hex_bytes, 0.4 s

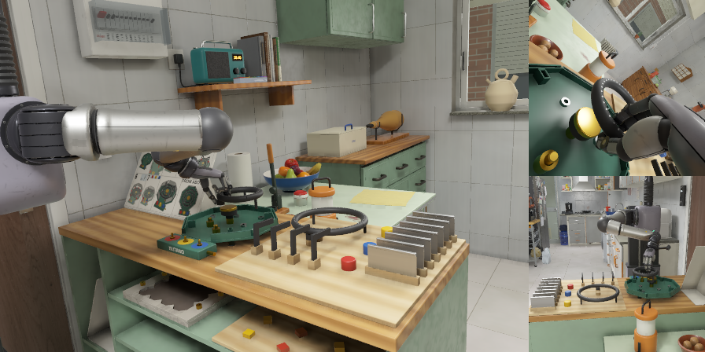R -148 280 1104, 21 97 9, 91 -23 34, 14, tips 15 27 106, 17 53 105, 3 53 105, -8 34 56. Base. Camera 390, -2 20 98, 100 8 0

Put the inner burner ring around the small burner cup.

8E06BF8FC7FC7DA89DFFC800800800800800800800800800800800800800800800
